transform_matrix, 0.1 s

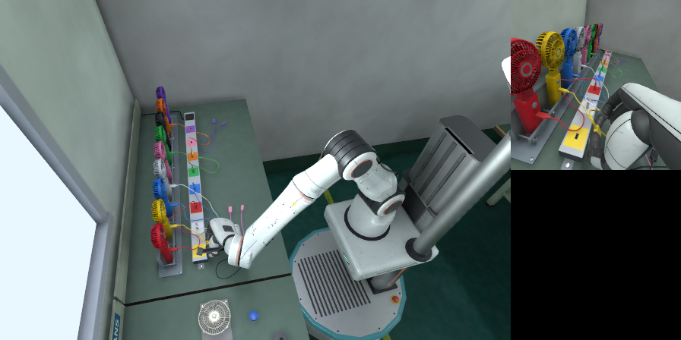R 667 -70 75, 41 -9 -91, -14 -99 4, 1, tips 24 51 154, 26 83 156, 9 63 89, -14 60 80, -31 59 73. Base. Camera 615 476 1137, -15 -62 -77, -97 25 -1
matrix: 0.902 -0.144 0.407 0.667 -0.115 -0.989 -0.095 -0.070 0.416 0.039 -0.909 0.075; gripper: 0.001; thumb: 0.024 0.051 0.154; index: 0.026 0.083 0.156; middle: 0.009 0.063 0.089; ring: -0.014 0.060 0.080; little: -0.031 0.059 0.073
base: 0.000 0.000 0.000

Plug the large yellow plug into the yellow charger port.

matrix: 0.829 -0.158 0.536 0.681 -0.117 -0.987 -0.111 -0.074 0.547 0.029 -0.837 0.085; gripper: 0.000; thumb: 0.025 0.058 0.152; index: 0.027 0.077 0.154; ring: -0.015 0.061 0.079; little: -0.030 0.059 0.073
